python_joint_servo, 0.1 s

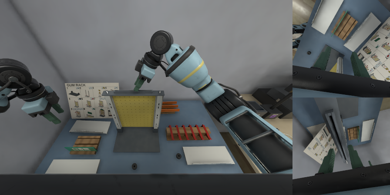R joints 87 7 -49 83 79 -99 157, 493 44 431, 0 48 -88, -100 -1 0, 34. L joints 69 72 -43 119 -92 107 -27, 376 384 357, 2 -1 -100, 93 36 1, 50. Torso joints 499. Base. Head 0 43. Camera 121 0 709, 73 0 -69, 0 -100 0
right.servo_j([1.510, 0.129, -0.859, 1.443, 1.377, -1.721, 2.732])
right.gripper.move(0.034)
left.servo_j([1.206, 1.251, -0.757, 2.069, -1.605, 1.865, -0.464])
left.gripper.move(0.050)
torso.move(0.499)
base.move(0.000, 0.000, 0.000)
head.move(-0.001, 0.758)

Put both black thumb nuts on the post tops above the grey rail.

right.servo_j([1.515, 0.223, -0.815, 1.575, 1.441, -1.768, 2.779])
left.servo_j([1.140, 1.213, -0.799, 2.178, -1.662, 1.804, -0.380])
